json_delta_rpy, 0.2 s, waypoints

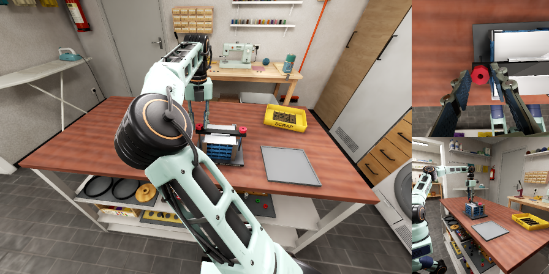R 520 227 155, 0 0 -100, 22 -97 0, 38. Base. Head 6 40. Camera 5 144 521, 76 8 -64, 11 -99 0

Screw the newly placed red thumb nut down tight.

{"arm": {"position": {"x": -1.1, "y": 0.9, "z": -1.0}, "rotation": {"roll": 0.0, "pitch": 0.0, "yaw": 10.0}}, "head": {"pan": -0.1, "tilt": 0.0}}
